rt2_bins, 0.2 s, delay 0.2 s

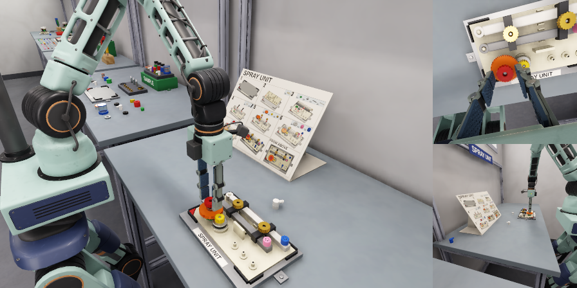R 298 -247 88, -1 0 -100, 5 -100 0, 42. Base. Camera 15 -713 525, 48 74 -47, 84 -55 -1

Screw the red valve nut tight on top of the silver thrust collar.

0 128 128 128 129 128 129 255 128 128 128
